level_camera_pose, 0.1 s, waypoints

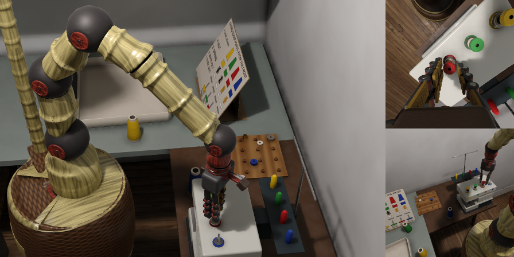R 68 1244 985, -1 100 0, 55 0 83, 29. Base. Camera 1521, 0 69 73, 100 0 0
R517811496499600500555500583029 B500500500

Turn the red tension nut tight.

R517811496499600501556500583021
